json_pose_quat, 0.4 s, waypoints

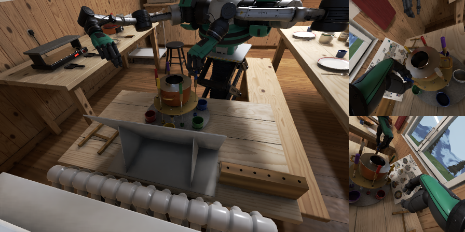R 657 -229 994, 6 24 -97, 26 93 25, 22, tips 15 28 124, 23 65 126, 6 65 125, -10 41 66, -22 39 59. L 503 74 957, 2 -3 -100, -86 51 -3, 6, tips 15 -35 125, 24 -56 126, 6 -56 126, -10 -41 63, -21 -39 57. Base. Camera 1034 368 1261, -58 -47 -67, -58 81 -7
{"right": {"position": [0.657, -0.229, 0.994], "rotation": [0.014, 0.132, 0.983, 0.126], "gripper": 0.022, "thumb": [0.015, 0.028, 0.124], "index": [0.023, 0.065, 0.126], "middle": [0.006, 0.065, 0.125], "ring": [-0.010, 0.041, 0.066], "little": [-0.022, 0.039, 0.059]}, "left": {"position": [0.503, 0.074, 0.957], "rotation": [0.001, -0.497, 0.868, -0.016], "gripper": 0.006, "thumb": [0.015, -0.035, 0.125], "index": [0.024, -0.056, 0.126], "middle": [0.006, -0.056, 0.126], "ring": [-0.010, -0.041, 0.063], "little": [-0.021, -0.039, 0.057]}, "base": [0.000, 0.000, 0.000]}

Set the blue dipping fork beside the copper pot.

{"right": {"position": [0.656, -0.229, 0.993], "rotation": [0.012, 0.129, 0.984, 0.123], "gripper": 0.023, "thumb": [0.015, 0.029, 0.125], "index": [0.023, 0.064, 0.125], "middle": [0.006, 0.064, 0.125], "ring": [-0.010, 0.041, 0.065], "little": [-0.021, 0.039, 0.060]}, "left": {"position": [0.503, 0.074, 0.944], "gripper": 0.000, "thumb": [0.015, -0.038, 0.124], "index": [0.024, -0.055, 0.125], "middle": [0.006, -0.055, 0.125], "ring": [-0.010, -0.040, 0.063], "little": [-0.021, -0.039, 0.058]}, "base": [0.000, 0.001, -0.001]}
